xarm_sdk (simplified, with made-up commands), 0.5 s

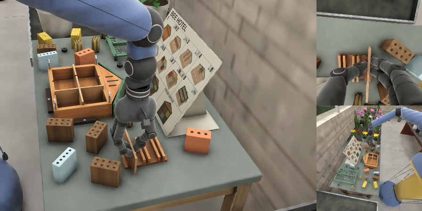R 580 -760 72, -6 1 -100, -99 16 6, 0, tips 0 -13 176, 15 10 178, -15 10 178. Base. Camera 281 -1409 754, 40 69 -60, 89 -45 7
arm.set_servo_cartesian([580.0, -760.1, 71.7, 176.4, 0.0, -99.2])
arm.set_gripper_position(2)
arm.move_thumb(0.0, -13.2, 176.3)
arm.move_index(15.2, 9.6, 178.0)
arm.move_middle(-15.2, 9.9, 178.1)
base.move(0.0, 0.0, 0.0)

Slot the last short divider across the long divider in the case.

arm.set_servo_cartesian([579.1, -753.3, 123.2, 176.4, 0.0, -100.2])
arm.set_gripper_position(0)
arm.move_thumb(0.0, 11.7, 162.4)
arm.move_index(15.2, -8.6, 168.6)
arm.move_middle(-15.2, -9.2, 168.9)
